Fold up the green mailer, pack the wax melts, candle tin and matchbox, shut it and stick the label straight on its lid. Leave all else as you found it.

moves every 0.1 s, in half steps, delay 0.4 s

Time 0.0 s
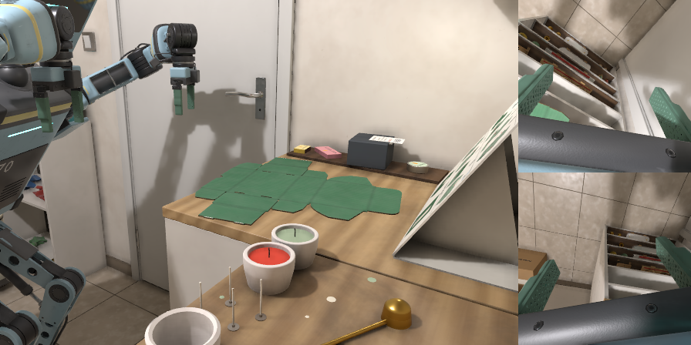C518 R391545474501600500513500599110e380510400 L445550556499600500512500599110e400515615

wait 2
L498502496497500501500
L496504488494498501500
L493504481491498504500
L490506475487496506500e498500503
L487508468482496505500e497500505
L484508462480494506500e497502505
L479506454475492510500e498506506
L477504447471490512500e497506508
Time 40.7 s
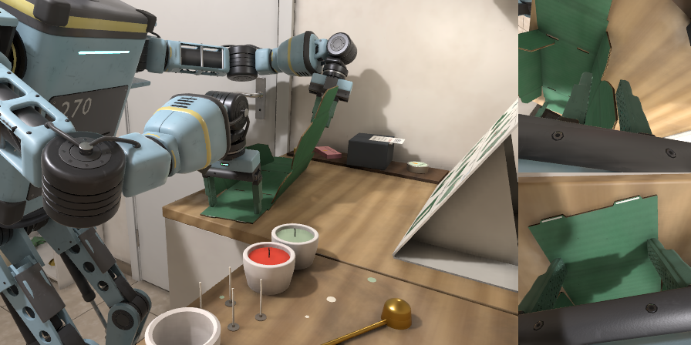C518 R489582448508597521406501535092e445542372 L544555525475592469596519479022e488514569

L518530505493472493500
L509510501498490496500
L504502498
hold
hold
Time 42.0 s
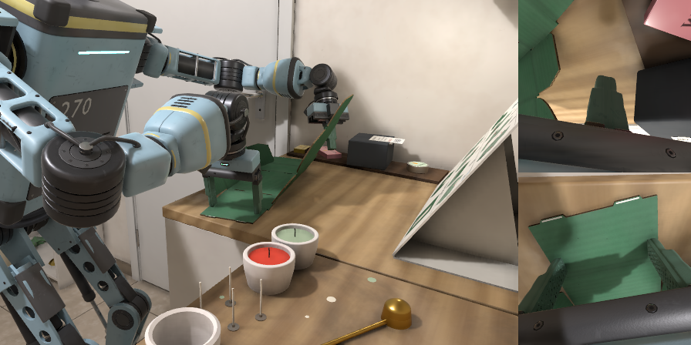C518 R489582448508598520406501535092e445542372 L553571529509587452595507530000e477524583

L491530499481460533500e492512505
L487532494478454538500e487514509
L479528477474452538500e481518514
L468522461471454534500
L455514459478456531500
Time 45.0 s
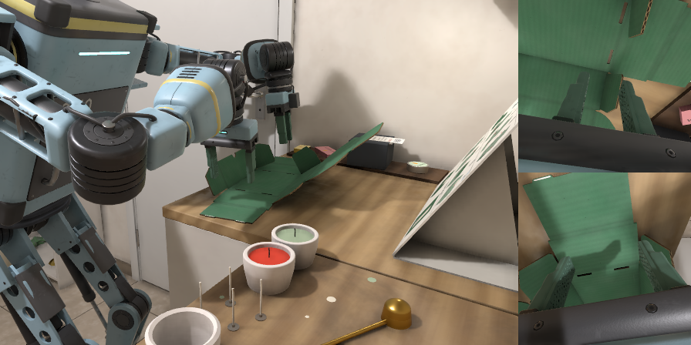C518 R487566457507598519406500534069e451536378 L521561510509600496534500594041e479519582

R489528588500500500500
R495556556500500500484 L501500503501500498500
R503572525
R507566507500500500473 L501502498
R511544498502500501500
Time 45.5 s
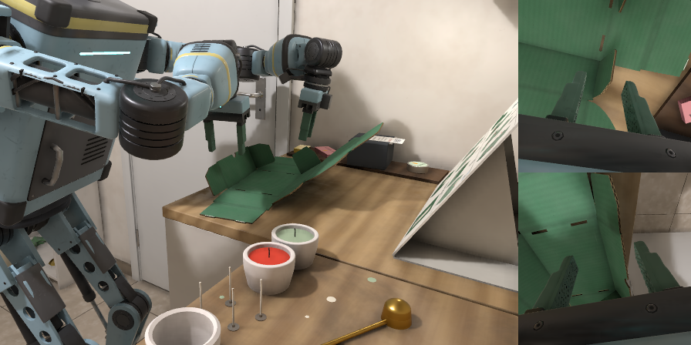C518 R482560482506598516406500534065e461527398 L531559511485599505534501594042e489514565

R515522495502500504465
R519504493
R519498493502498504500
R513498494
R507500497
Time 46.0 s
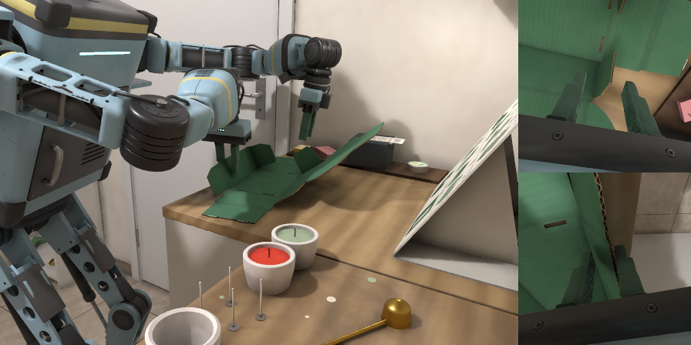C518 R483574487505599516406499534018e460533405 L531559511485599505534500594042e489514565

hold
hold
hold
hold
L497500501
hold
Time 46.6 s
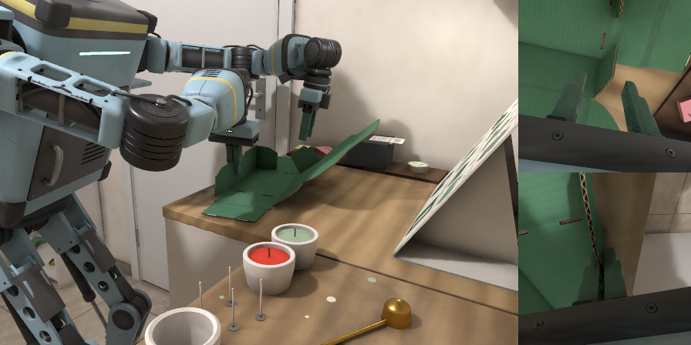C518 R486574486503598517406497533003e460533404 L531559511485599505534500594042e489514565

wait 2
L501526503501500506500
L501554503504498512495
L501568503506498513500
L499566502504500512492
L493560503
L488552500501500503480
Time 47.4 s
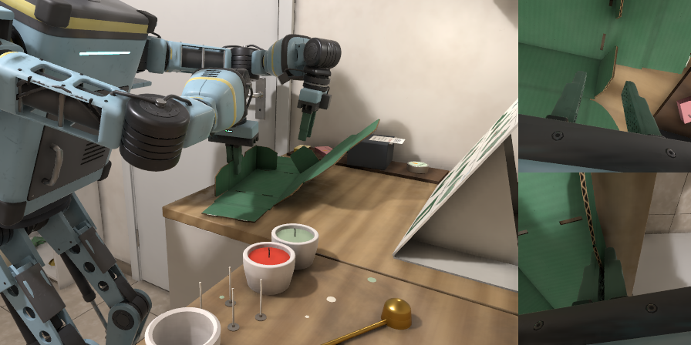C518 R486574486503598517406497533003e460533404 L531561511484598506534500594042e489515565

L488538497
L490526494500500500485
hold
L497512501499500497500
L496514502495500485500
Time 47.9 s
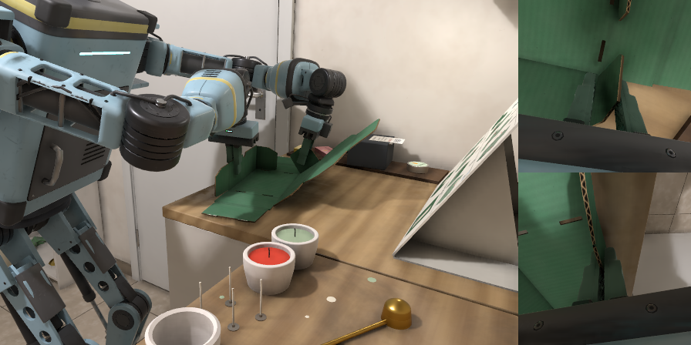C518 R486574486503598517406497533003e460533404 L530577512475596509533500594015e489522562

L493516503490500470500e476500556
L493518503486500458500
L493518503484500454500
L495520504484500454500
L496522502484500454500
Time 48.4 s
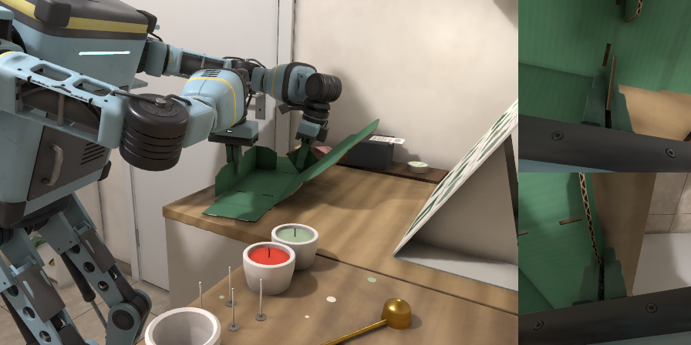C518 R486574486503598517406497533003e460533404 L528579511480598507533500594003e488523564

L498522503484498454500
L498524503484500454500
L498524503485500457500
L498524503486500463500
L500528504491498477500
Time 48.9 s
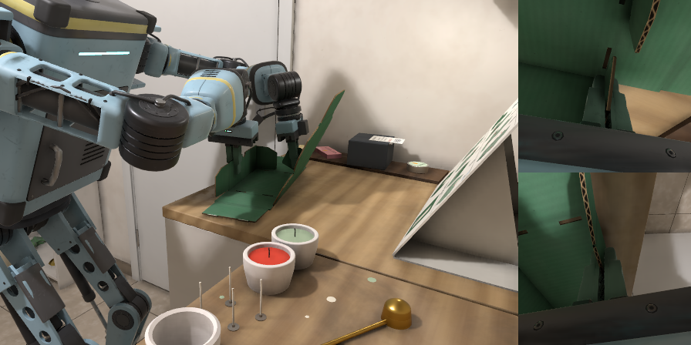C518 R486574486504598517406498533003e460533404 L527580511522597493533500594003e477524583

L501534503497498493500
hold
hold
L502532504502500504500
hold
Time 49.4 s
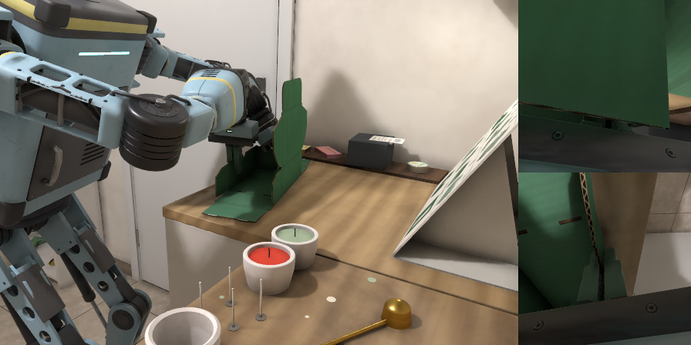C518 R487574486504598517406498534003e460533404 L525581511558579480533500594003e466527594

hold
R502496501500500500521
R503490499499500497500
R503470492499500497500
R498454485500500500491
R482450472
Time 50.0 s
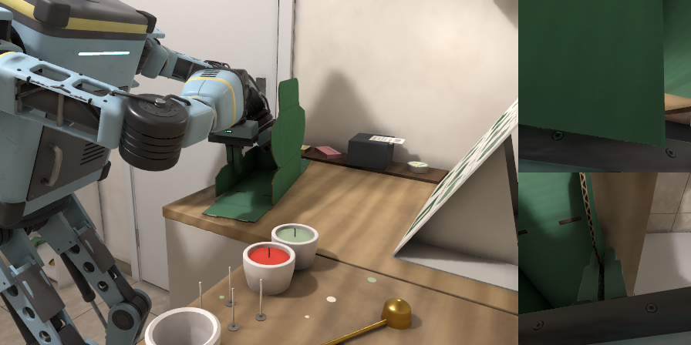C518 R487574486504598517406498534003e460533404 L525581511558579479534500594003e466527594

R467460458500500500477e498484454
R456486446
R450514445497500498500
R467546455495502492500
R489566472496502488500
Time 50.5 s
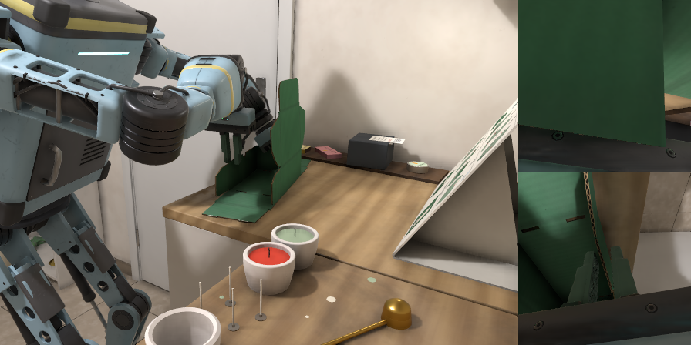C518 R484565483506598517406500534015e461530401 L525581512558579479534500594003e466527594

R511568479497502486500
R526556478498502485500
R543534480499502490500
R558514487498502499500
R564504503497500508500
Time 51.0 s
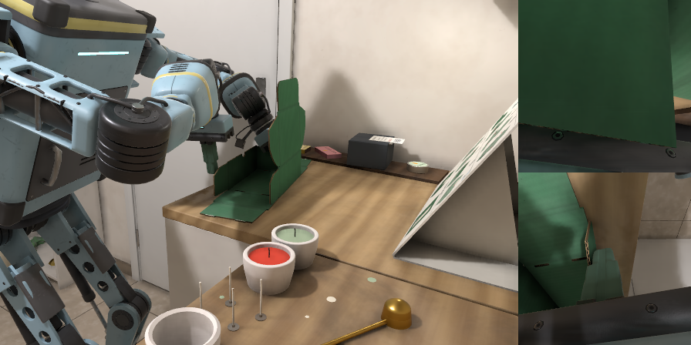C518 R475571470513598514407507535000e456534388 L525581511558579479534500594003e466527594

R560502521500498514500
R549502538502496520500
R535504550502496523500
R518506558504496524500
R502506556505498518500
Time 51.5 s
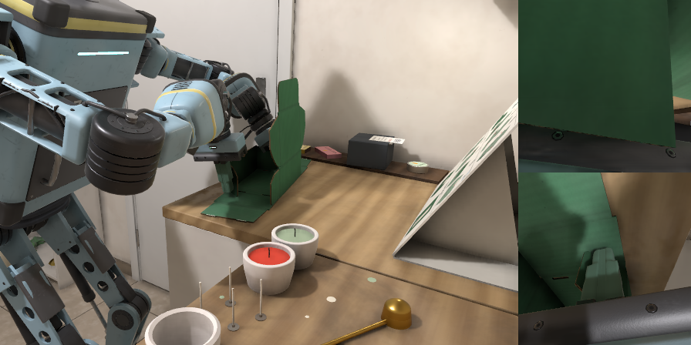C518 R486579467518598513407512536000e455536386 L525581511558579480534500594003e466527594

R490504546504500509500
R487500532e503494521
R505480510497508493500
R526458488495516485500
R530438472499530483500
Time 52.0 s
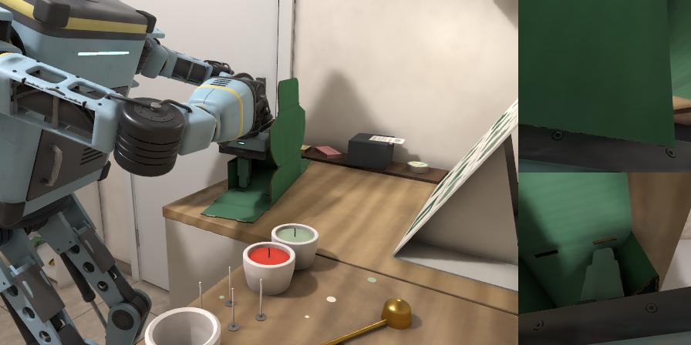C518 R493579478499599515406494533000e459534402 L525581511558579479534500594003e466527594

R526428459505544484500
R520438439513554487500
R513462420521558490500
R507494403526556488500
R508516394528552489500
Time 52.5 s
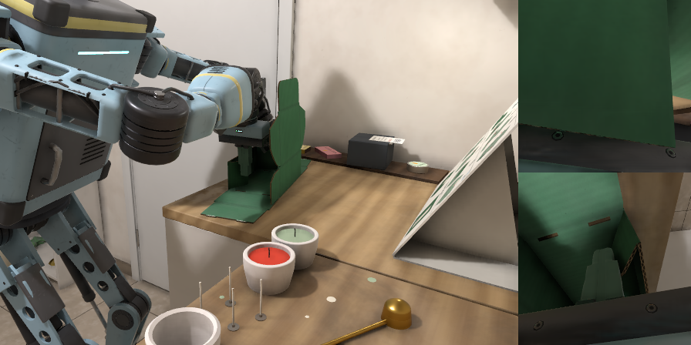C518 R494571480507599514410500544000e461530402 L525581511558579479534500594003e466527594

R517530397531552489500
R533538407532552487500
R554546430534548484500
R572550453533544481500
R574548469528540482500e459544490
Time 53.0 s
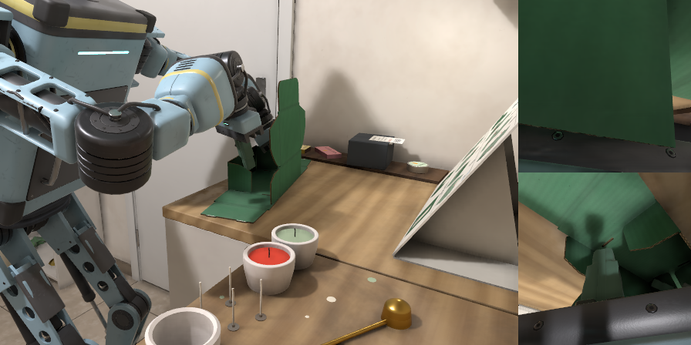C518 R497563458528593525443495582000e451535377 L525581511558579479534500594003e466527594

R562538477522532483500
R538522489512518489500
R517510496
R506502502
hold
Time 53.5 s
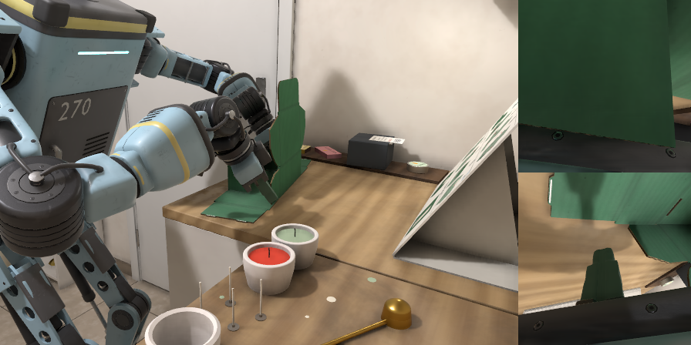C518 R511574440553578533480473594000e434549363 L525581511558579479534500594003e466527594

hold
hold
R505504503
R507504504
R508504503
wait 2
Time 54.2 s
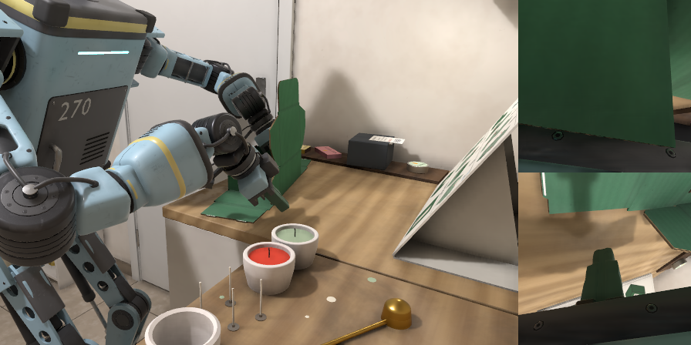C518 R515577439560573533486469594000e432551364 L525581511558579479534500594003e466527594

R506502528514512500500
R509502553527524498500
R499504566533534500500
R484502563533538504500 L502530504
R466504557519538515500
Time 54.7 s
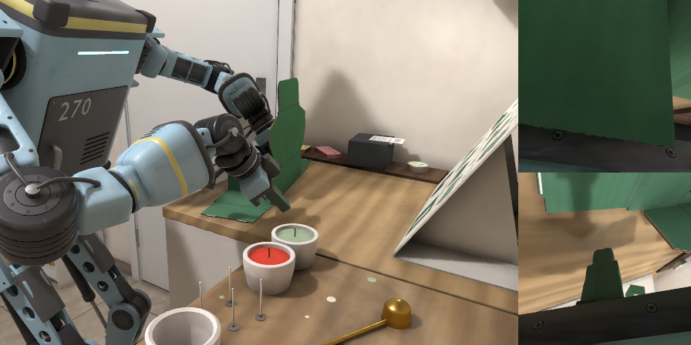C518 R516577439560573533487468594000e432552364 L525581511558579479534500594003e466527594

R460502553503532525500
R467502552485518538500
R478502545472504548500
R489502540466494550500e582442580
R495502542464492546500e574438585
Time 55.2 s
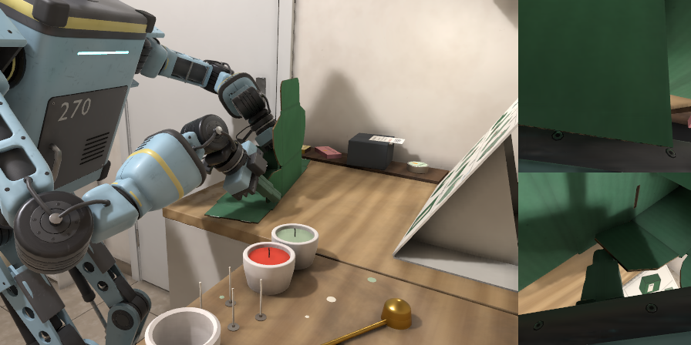C518 R510577454566569529519447583000e430564377 L526581512558579480532500595003e466527594

R503502544463494533500e562442593
R513504551462498516500e546448595
R527504550469500500500 L498530499
R541504540480500487500
R544504523490500486500
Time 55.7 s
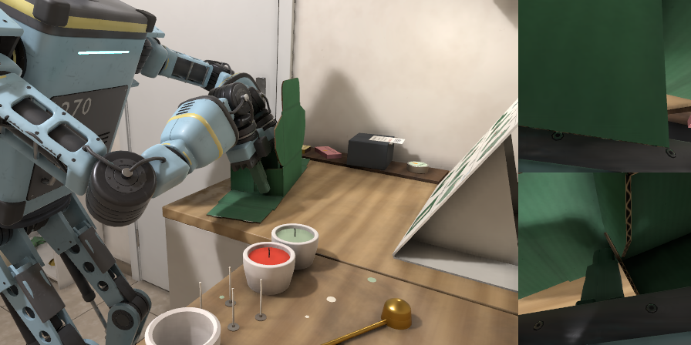C518 R505578466533594506535482592000e447555399 L526581512558579481532500595003e466527593

R536500514496500491500
R505484510
R474466514502498504500e509484494
R459448512503500507500e518466483
R456436503503500507500e525452476
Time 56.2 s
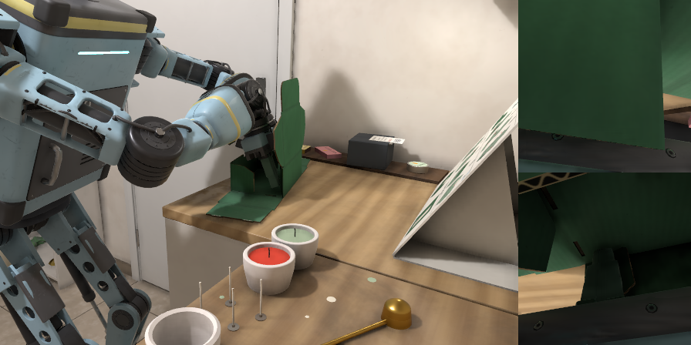C518 R513579476536592486535501594000e454545418 L526582512558579480533499594003e466527594

R457432482e525444457
R458438457e525438435
R455460429501502506500e517436406
R451484405502502511500e504438382
R449496394503500514500e490438373
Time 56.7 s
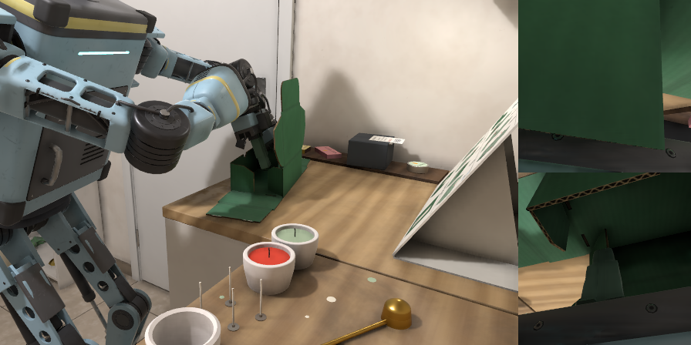C518 R505568478534593488534500594000e458538416 L526582512558579480533500594003e466527594

R445502396505500515500e479438376
R439514402505502515500e467460384
R433526408503502514500e456494397
R438530423504500512500e454514416
R450526440504500509500
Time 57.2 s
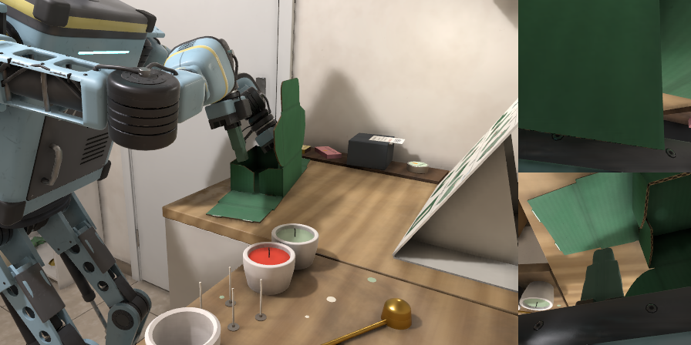C518 R491558456529595490534500594000e460522390 L526582512558579480533500594003e466527594

R473516464
R491506487
hold
hold
hold
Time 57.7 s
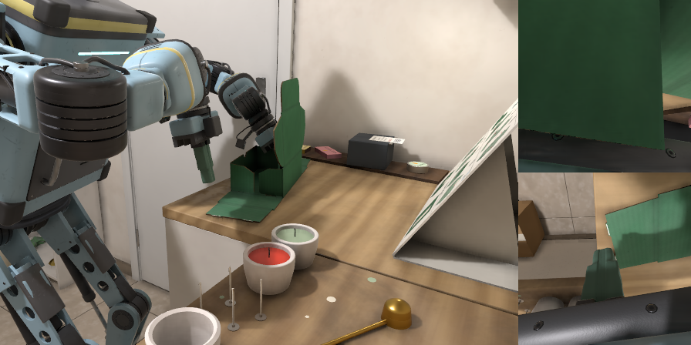C518 R476564436521598493534499594000e450519366 L526582512558579480533499594003e466527594

R503502499
hold
R504502498
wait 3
R519520493499498502500
R536538487
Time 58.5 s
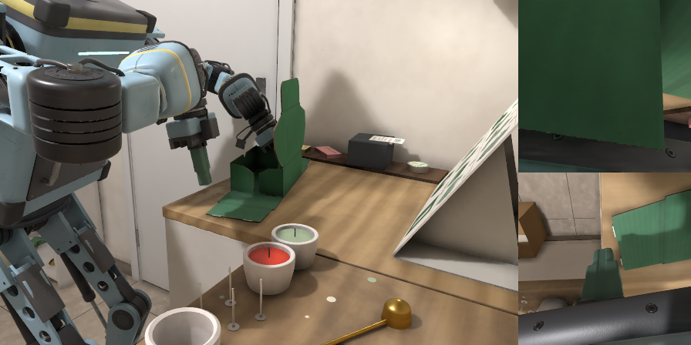C518 R475564436520598493534500594000e449519364 L526582512558579480533499594003e466527594

R546550484502496501500
R546552484
R534554488500498500500
R519550496
R509542501
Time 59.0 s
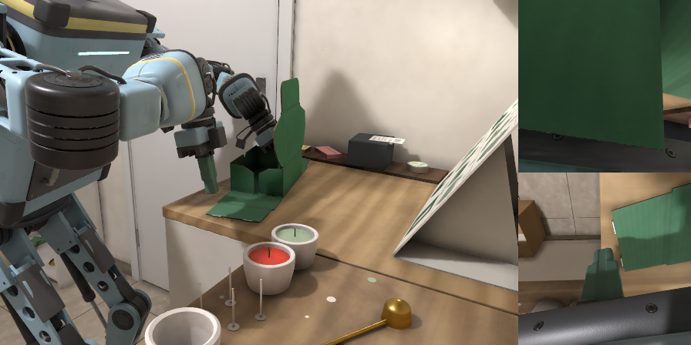C518 R480569434520598493533500594000e448521363 L526582512558579480533499594003e466527594

R504530500
R502518501
hold
hold
R505504503
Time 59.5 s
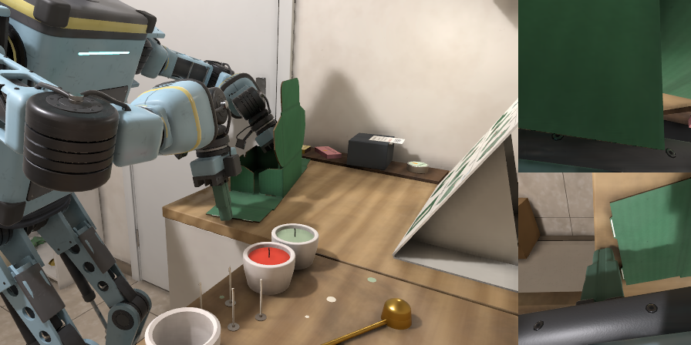C518 R486582432520598493532500595000e446527364 L526582512558579480533499594003e466527594

R508504510e507494507
R510504514
R510502514
R508496510
R506490506
R507484507
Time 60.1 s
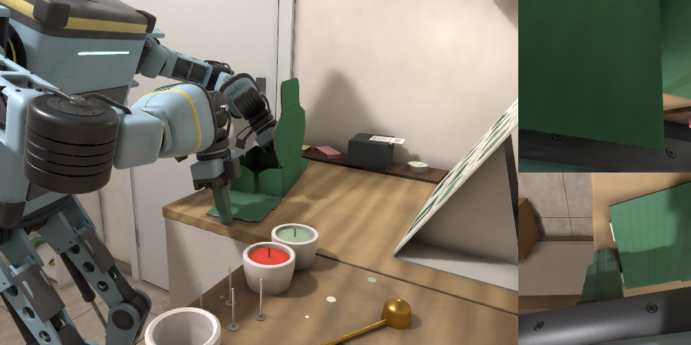C518 R486582432520598493532500595000e447528364 L526582512558579480533499594003e466527594

R507482507
R508474510507500497500
R510468514513500494500
R513468520529500488500
R518470531543500480500
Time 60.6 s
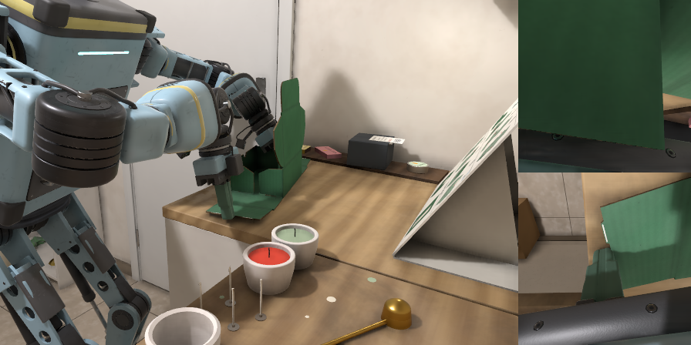C518 R487581434519598493532501595000e448527366 L526582512558579480533499594003e466527594

R528474546552502474500
R535476560554504470500e464536475
R536468563533506474500e495518504
R533448556511506479521
R536446556499508483500
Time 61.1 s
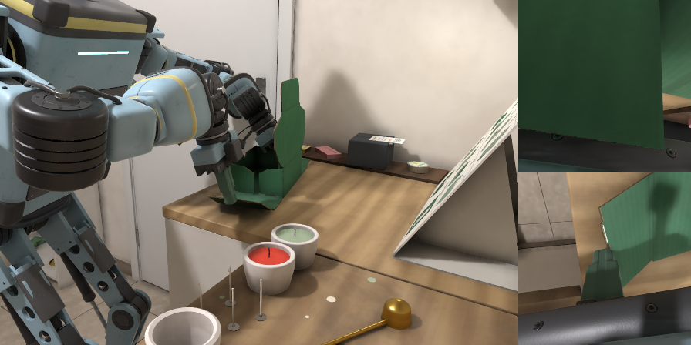C518 R488573437527596511531481593000e444527360 L526582512558579480533499594003e466527594

R538460552495510485540
R534478547495508485528
R531492545497506486540
R529506547497506486500
R529514547496506488500e525504551
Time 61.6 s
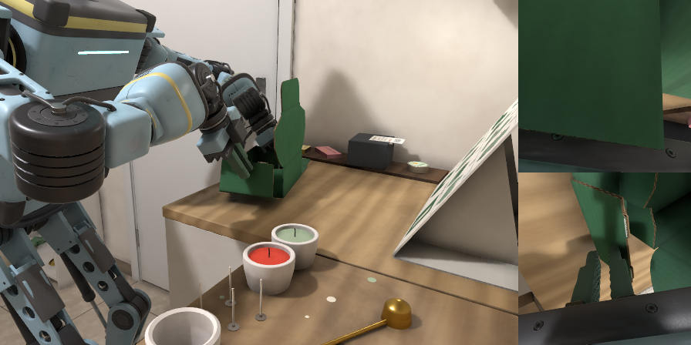C518 R496562452547583531528453584019e445529363 L526582512558579480533499594003e466527593

R529516551495504492500e526500557
R530516554495502497503e526500559
R522528540489500502500
R514540523480500506495
R508542510476500508500
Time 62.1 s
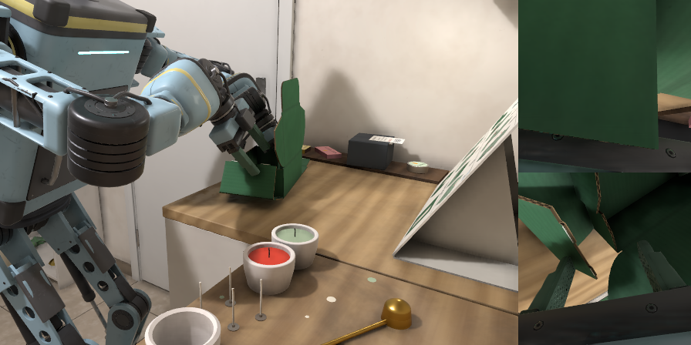C518 R503560465558578524528453584072e453530377 L526582512558579480533499594003e466527594

R505542503473500509473
R502538497470500510500
R498536492469500511467
R497530486469500511500e510484540
R496520483470500510479
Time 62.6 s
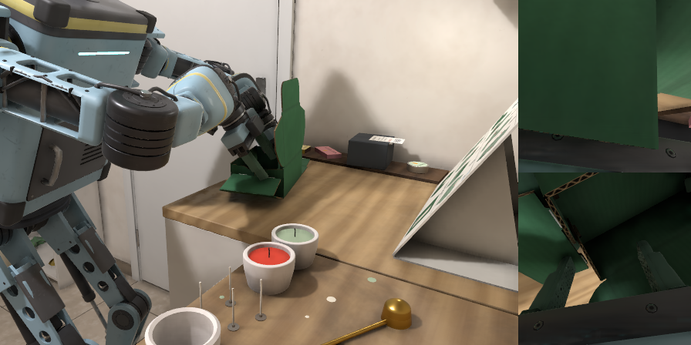C518 R507567473557582512530466589071e459529392 L526582512558579480533499594003e466527594

R499512487479500503500
R501508491489500498495 L498526499
R503500495495500492500 L498516499502500508500
R502498497498500492500 L500504500504500512500
R504504498497500493500 L500502500
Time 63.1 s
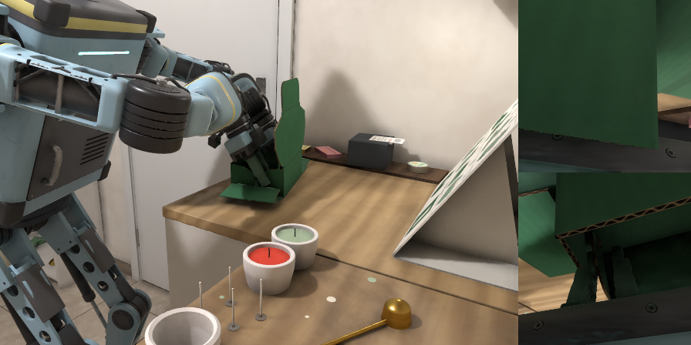C518 R507575471549586487532496595014e462526402 L526582512558579480533499594003e466527594

R503512499498500496500
R500516500498500496500
R500518500499500494500
R500520500
R500522500
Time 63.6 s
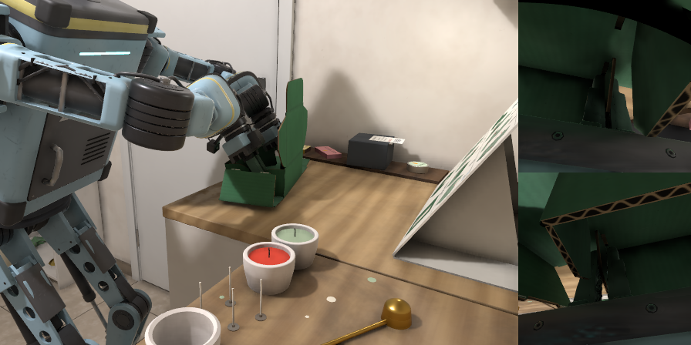C518 R507576469553583482532500595008e462526403 L526581512554582482533500594003e467526593

R498530499
R496534500
R494532501
hold
hold
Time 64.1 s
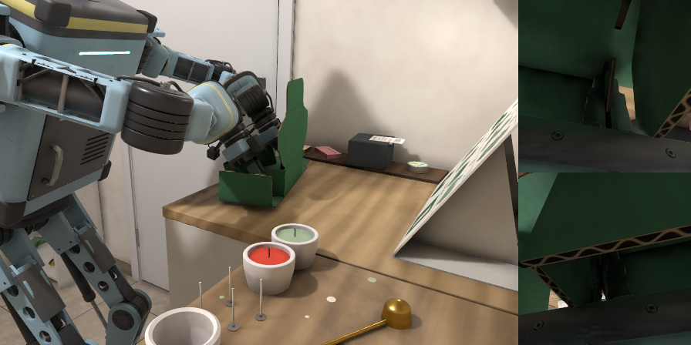C518 R507579469556581481532500595008e461527404 L526581512554582482533499594003e467526593

R496526502
R496532502
R496534502
hold
hold
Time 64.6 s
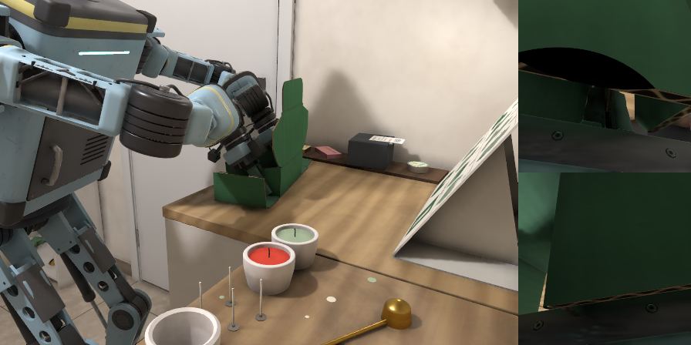C518 R507581469555582482532500595008e461529404 L526581512554582481533500594003e467526593

L502506501499500494500
R496532502498500499511 L500508500496500488500e492498509
R494522501498502499500e500502504 L500516500e494500506
R494508501500504500522 L500522500
R494496506500504500500 L500524500
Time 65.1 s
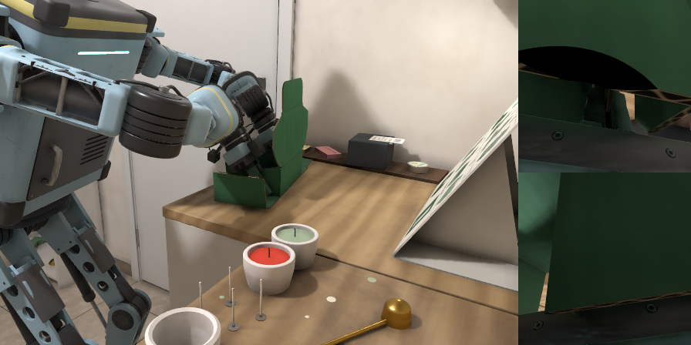C518 R507581469555581482532500595008e461529404 L526581512554582481533500594003e467526593

R496482507500506500505
R486462510501504506500
R479448508502502511506
R472438511505500515500
R468434510510500518519e506470494
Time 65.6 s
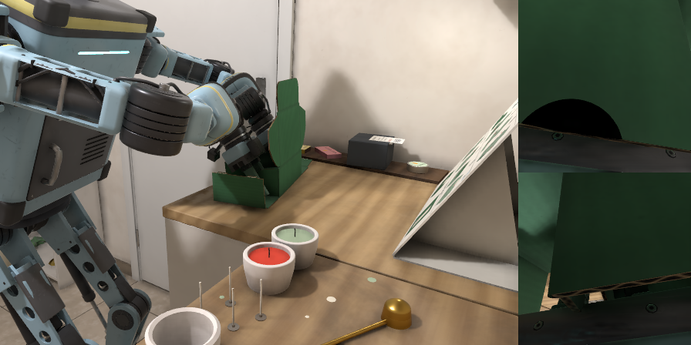C518 R507580469553582481534500594030e461528404 L525582512558579480534499594003e466526594

R465436499516500520500e504468472
R465444480520498520529e499464445
R470462465527498517500e490484423
R477476457531498515531e479506409
R479484454530498512500
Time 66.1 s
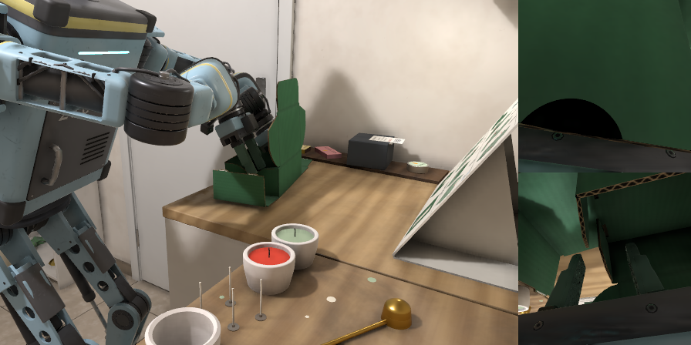C518 R500566471544588484535499594055e463523404 L525582512558579480534500594003e466526594

R483484459527498510500
R492492476516500508500
hold
R502502501
R502502501500500500500
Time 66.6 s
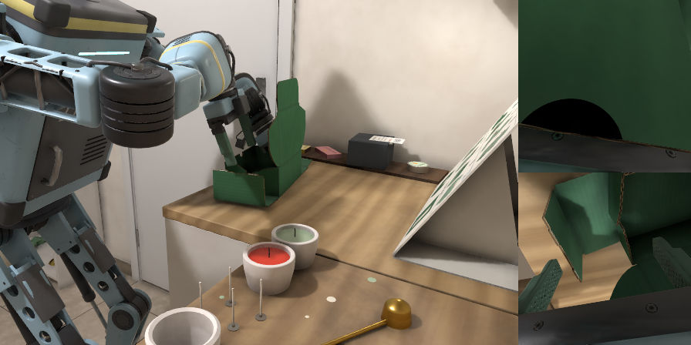C518 R492556462531595507534481592105e459520384 L525582512558579480534500594003e466526594

hold
R502504504498500499481
R500510519488500497500
R497516538477502495460
R493522552471504493500
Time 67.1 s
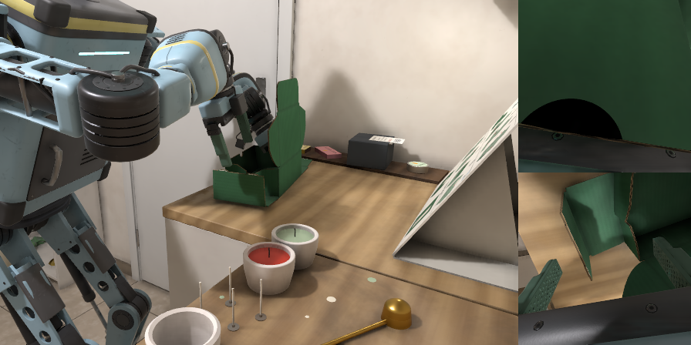C518 R490554459528595515535476591105e456522378 L525582512558579480534500594003e466526594

R495526553469504492474e528470594
R501534543474502493500e519476578
R508544529480502494495e509496560
R516556512e501518532
R521558501497500501490e497524508
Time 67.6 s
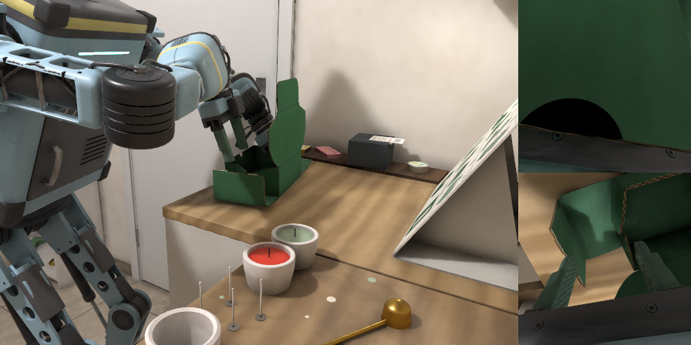C518 R489557466531595501535487593062e461520390 L525582512558579480534499594003e466526594

R520552498
R518542502500498500477
R515528507
R510512511500500500481
L502514501502500504500
